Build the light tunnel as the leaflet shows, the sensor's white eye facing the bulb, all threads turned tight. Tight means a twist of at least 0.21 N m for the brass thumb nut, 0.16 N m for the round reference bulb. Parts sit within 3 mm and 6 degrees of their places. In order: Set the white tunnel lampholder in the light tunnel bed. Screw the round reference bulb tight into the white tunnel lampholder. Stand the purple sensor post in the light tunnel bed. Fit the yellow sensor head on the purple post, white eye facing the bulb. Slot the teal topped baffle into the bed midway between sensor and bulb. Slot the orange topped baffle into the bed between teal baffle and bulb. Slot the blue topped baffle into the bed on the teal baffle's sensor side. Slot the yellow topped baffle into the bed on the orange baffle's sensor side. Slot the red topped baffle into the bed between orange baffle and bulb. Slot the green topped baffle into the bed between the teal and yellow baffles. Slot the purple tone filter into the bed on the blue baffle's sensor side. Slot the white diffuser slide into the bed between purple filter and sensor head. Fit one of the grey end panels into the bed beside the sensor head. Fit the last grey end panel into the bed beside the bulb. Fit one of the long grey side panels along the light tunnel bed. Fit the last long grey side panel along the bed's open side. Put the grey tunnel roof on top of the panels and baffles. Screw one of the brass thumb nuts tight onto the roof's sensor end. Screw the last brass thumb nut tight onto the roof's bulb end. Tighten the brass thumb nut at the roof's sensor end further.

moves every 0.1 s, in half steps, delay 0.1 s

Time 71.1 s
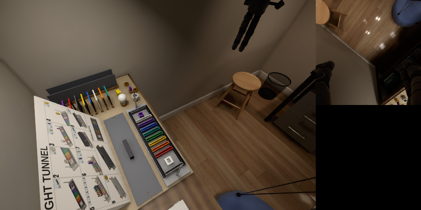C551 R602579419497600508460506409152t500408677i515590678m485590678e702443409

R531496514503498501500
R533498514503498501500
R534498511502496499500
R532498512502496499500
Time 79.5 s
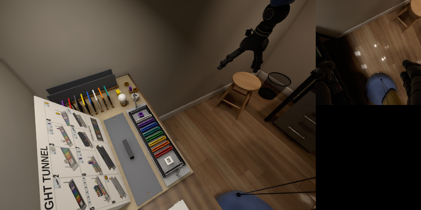C551 R609614404497599512600503500152t500408677i515590678m485590678e710512427

R501490504504494499500
R501490502503494497500
R501492502503494497500e489418498
R499490503504496499500e490422497
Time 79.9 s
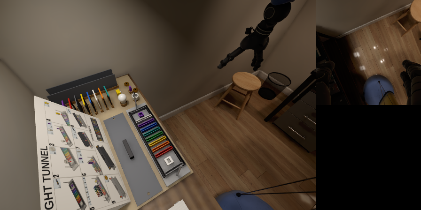C551 R609613405497599514600502504152t500408677i515590678m485590678e709509427

R503488503504496499500e496432495
R506486506504494499500e500444494
R506488506504494499500e502464495
R504486505504496499500
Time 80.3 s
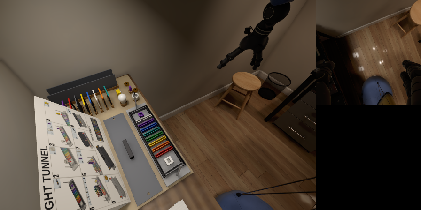C551 R608612405498599515600501507152t500408677i515590678m485590678e706501427

R503492501502498499500
R502496499502498499500
hold
R499494498
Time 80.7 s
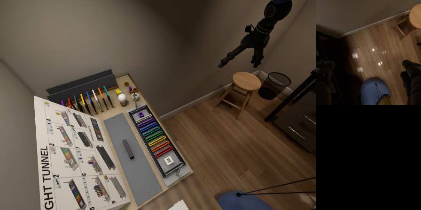C551 R609611406498599517600500510152t500408677i515590678m485590678e706497426

hold
hold
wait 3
R502494495
R502494493
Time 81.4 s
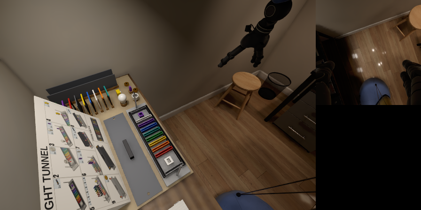C551 R609611407498599517600500510152t500408677i515590678m485590678e706497427

hold
hold
hold
B501499501
